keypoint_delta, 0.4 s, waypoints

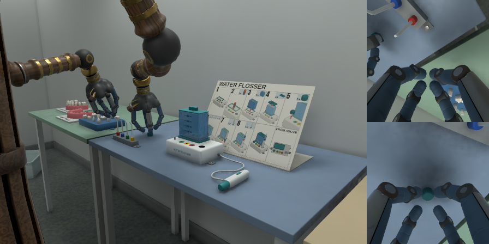R -168 321 1267, 7 97 23, -29 -20 94, 38, tips 0 -29 179, 29 0 179, 0 29 179, -29 0 179. L -352 251 1294, 24 90 37, -66 43 -62, 16, tips 0 18 178, 18 0 179, 0 -18 179, -18 0 179. Base. Camera 365, 0 23 97, 100 1 0

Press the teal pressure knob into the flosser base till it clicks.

R502522506499499504501500495t500500500i500500500m500500500r500500500 L501500500496502497502499502t500500500i501500500m500499500r500500500 B500500500
